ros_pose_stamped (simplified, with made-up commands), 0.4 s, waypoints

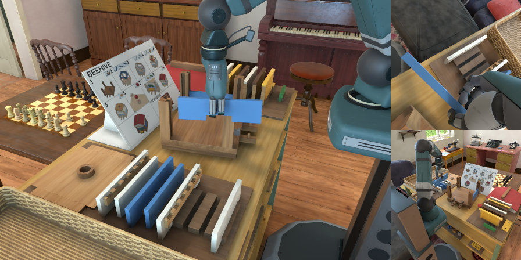R 443 257 245, 14 -59 -80, -21 77 -61, 0, tips 19 55 118, 23 68 95, 5 72 100. Base. Camera 192 964 611, 35 -77 -53, -91 -42 0
pose: {position: {x: 0.4431, y: 0.2566, z: 0.2445}, orientation: {x: -0.125, y: 0.939, z: -0.318, w: 0.035}}
gripper: {position: 0.0003}
thumb: {thumb_x: 0.0187, thumb_y: 0.0550, thumb_z: 0.1175}
index: {index_x: 0.0228, index_y: 0.0684, index_z: 0.0947}
middle: {middle_x: 0.0048, middle_y: 0.0723, middle_z: 0.1000}
base: {forward: 0.0000, left: 0.0000, turn_left: 0.000}

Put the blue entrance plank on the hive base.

pose: {position: {x: 0.4405, y: 0.1960, z: 0.2679}, orientation: {x: 0.079, y: 0.940, z: -0.328, w: -0.042}}
gripper: {position: 0.0000}
thumb: {thumb_x: 0.0204, thumb_y: 0.0660, thumb_z: 0.1106}
index: {index_x: 0.0227, index_y: 0.0675, index_z: 0.0962}
middle: {middle_x: 0.0048, middle_y: 0.0714, middle_z: 0.1011}
base: {forward: 0.0001, left: 0.0000, turn_left: 0.000}
